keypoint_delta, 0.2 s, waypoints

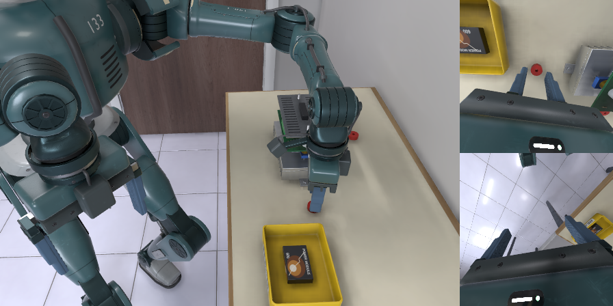R -178 379 279, 0 100 0, 67 0 74, 110. L 151 526 462, 0 100 -1, 17 1 99, 36. Base. Camera 1325, -2 66 75, 100 3 0

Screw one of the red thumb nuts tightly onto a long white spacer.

L501513501500500499499500499
